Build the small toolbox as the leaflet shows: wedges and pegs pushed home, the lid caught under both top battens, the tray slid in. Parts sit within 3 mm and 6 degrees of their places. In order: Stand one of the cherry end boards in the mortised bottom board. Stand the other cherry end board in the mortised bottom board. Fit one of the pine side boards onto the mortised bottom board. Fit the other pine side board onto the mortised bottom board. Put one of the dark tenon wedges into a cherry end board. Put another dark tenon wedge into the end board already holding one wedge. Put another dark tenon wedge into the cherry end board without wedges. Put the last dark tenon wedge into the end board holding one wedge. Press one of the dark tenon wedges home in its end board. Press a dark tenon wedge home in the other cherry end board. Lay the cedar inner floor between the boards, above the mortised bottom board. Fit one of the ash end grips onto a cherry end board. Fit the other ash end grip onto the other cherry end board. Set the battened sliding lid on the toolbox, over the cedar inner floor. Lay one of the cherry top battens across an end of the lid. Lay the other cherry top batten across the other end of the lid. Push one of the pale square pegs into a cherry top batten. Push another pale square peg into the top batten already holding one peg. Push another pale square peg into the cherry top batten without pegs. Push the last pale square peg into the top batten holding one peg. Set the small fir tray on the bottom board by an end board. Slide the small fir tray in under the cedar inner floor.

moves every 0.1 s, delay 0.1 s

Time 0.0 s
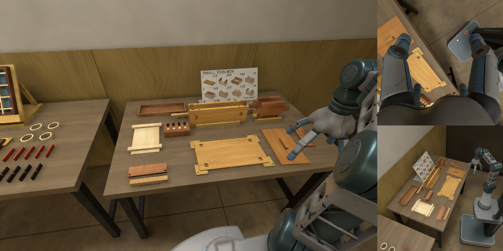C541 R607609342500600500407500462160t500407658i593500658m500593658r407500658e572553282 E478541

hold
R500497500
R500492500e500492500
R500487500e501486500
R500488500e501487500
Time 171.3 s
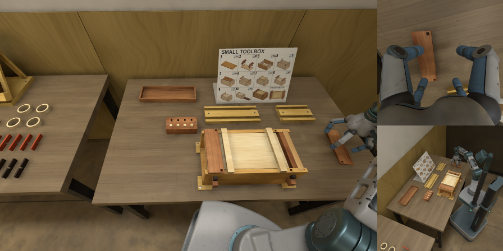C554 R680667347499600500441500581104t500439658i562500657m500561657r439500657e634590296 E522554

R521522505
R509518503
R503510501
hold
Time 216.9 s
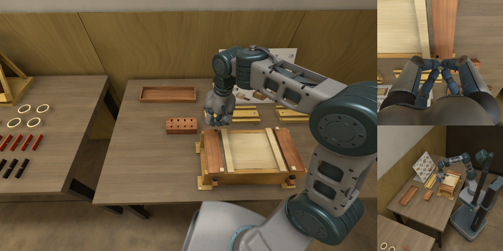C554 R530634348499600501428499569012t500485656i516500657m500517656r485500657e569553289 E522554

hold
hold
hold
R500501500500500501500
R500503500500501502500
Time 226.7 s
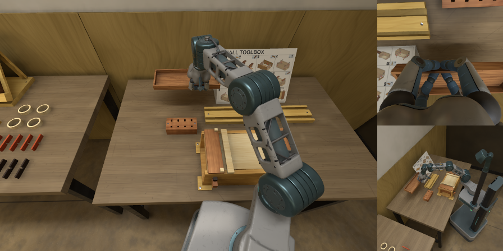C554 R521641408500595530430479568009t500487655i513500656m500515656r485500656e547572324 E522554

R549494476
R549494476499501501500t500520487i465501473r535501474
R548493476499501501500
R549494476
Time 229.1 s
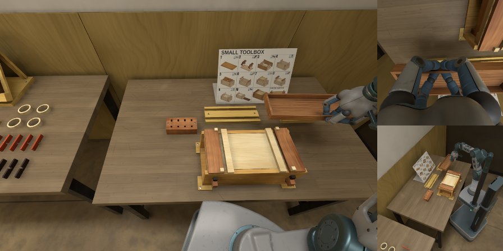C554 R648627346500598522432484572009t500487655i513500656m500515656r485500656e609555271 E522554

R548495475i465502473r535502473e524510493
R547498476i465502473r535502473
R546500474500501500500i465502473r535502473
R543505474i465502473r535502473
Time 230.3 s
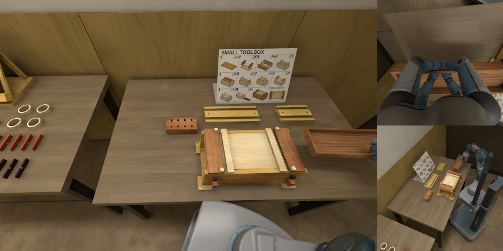C554 R679651315500598519433486573009t500487655i513500656m500515656r485500656e627563260 E522554

R482534490i465502473r535502473
R481532491i465502473r535502473
R480531493i465502473r535502473e496503496
R479531493i465503473r535502473e497504497
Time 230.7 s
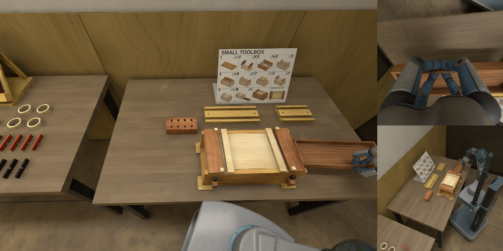C554 R672664312501598519433487573009t500487655i513500656m500515656r485500656e625563258 E522554

R479529494i465503473r535503473
R483524495i465503473r535503473
R487518497i465503473r535503473
R493509498i465503473r535503473
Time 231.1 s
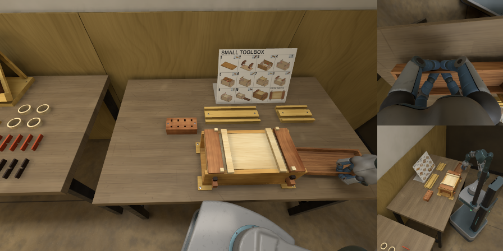C554 R664676309501598519433487573009t500487655i513500656m500515656r485500656e624565259 E522554

Ri465503473r535503473
Ri465503473m500463471r535503473
Rt500518489i465503473r535503473
Ri465503473r535503473
R499501501500500501500i465503473r535503473
R497503503500500502500i465503473r535503473
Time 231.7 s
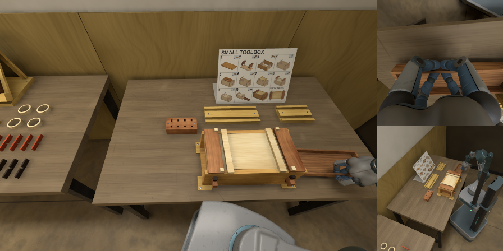C554 R664676309501598519433487573009t500487655i513500656m500515656r485500656e624565259 E522554

R497504504499500502500i465503473r535503473
R497503502i465503473r535503473
R496502501500500501500i465503473r535503473
R494501500i465503472r535503472
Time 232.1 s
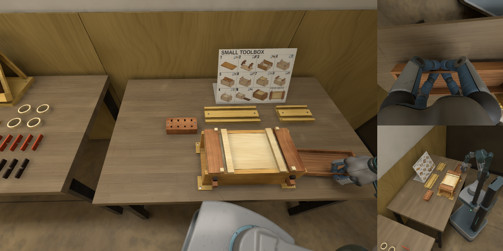C554 R662678310499599517434486573009t500487655i513500656m500515656r485500656e625566261 E522554

R494500500i465503472r535503472
R495499499i465503472r535503472
R495499497i465503473r535503473
R496499497501499500500i465503473r535503473
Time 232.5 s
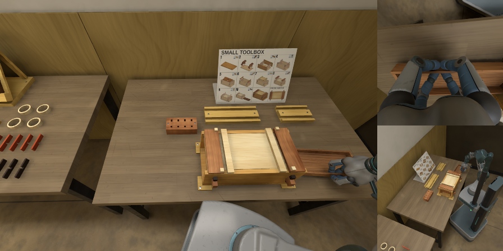C554 R660678310498598517434486574009t500487655i513500656m500515656r485500655e624565260 E522554

R495499500i465503473r535503473
R495499503500498501500i465503473r535503473
R496500504500498501500i465503473r535503473
R497500504500498500500i465503473r535503473
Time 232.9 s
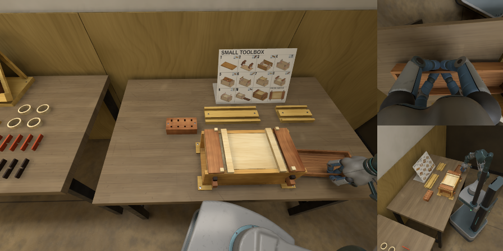C554 R658678310498598517432486572009t500487655i513500656m500515656r485500655e623565260 E522554

R496499504500498500500i465503472r535503472
R496499505501498500500i465503473r535503473
R496499505501498500500i465503472r535503472
R496499504500498500500t500518490i465503473r535503473
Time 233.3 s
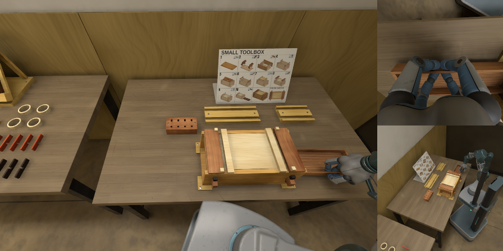C554 R657678312498598518430486570009t500487655i513500656m500515656r485500655e623565262 E522554

Ri465503473r535503473
Ri465503473r535503473
R500500500i465503472m500462470r535503472
R500500500501500501500i465503472r535503472
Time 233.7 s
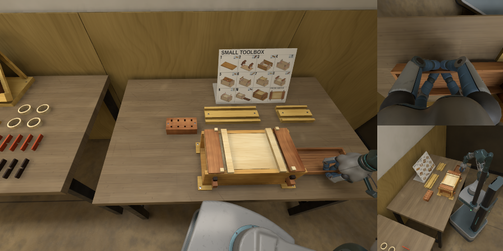C554 R656678313498598517429486569009t500487655i513500656m500515656r485500655e622565262 E522554

Ri465503473m500463471r535503473
Ri465503473r535503473
R499499500500500500500i465503473r535503473
R493499501i465503473r535503473
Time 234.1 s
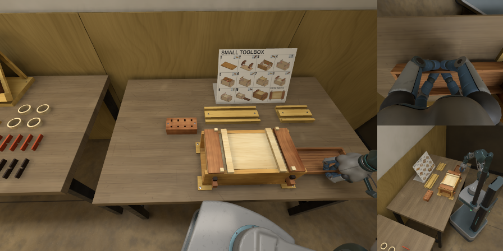C554 R656678313497598517429486569009t500487655i513500656m500515656r485500655e622565262 E522554

R484499501i465503473r535503473
R476499501501499500500i465503473r535503473
R472499501i465503472m500462470r535503472
R469499500i465503473m500463471r535503473
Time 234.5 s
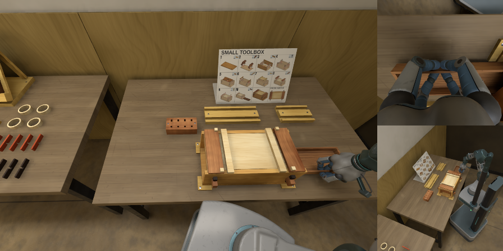C554 R647678314497598518428486568009t500487655i513500656m500515656r485500655e618562262 E522554

R467499499500500501500i465503472r535503472
R466499499t500517490i465503473r535503472
R466500499i465503473r535503472
R471500500i465503472r535503472e487496498
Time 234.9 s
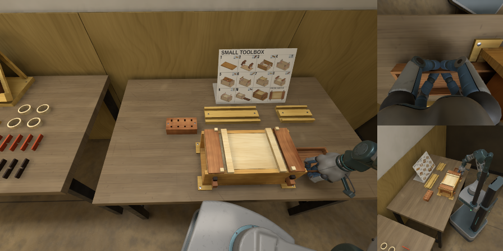C554 R632678313497598518428486568009t500487655i513500656m500515656r485500655e611558262 E522554

R478499500i465503473r535503473e490498497
R487499499i465503473r535503473e494498497
Ri465503472r535503472e499500500
Ri465503472r535503472
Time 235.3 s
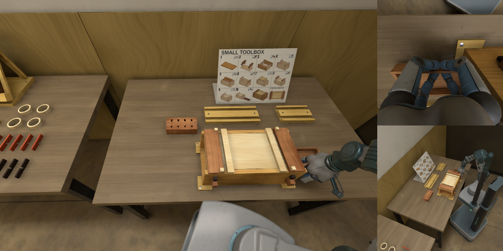C554 R626678313497598517429486568009t500487655i513500656m500515656r485500655e608557261 E522554

Ri465503472r535503472
R500500500500500500500t500515492i469503478m500467477r531503478
R500499500t500506497i486501492m500485492r514501492
Rt500499500i501500500m500501500r499500500
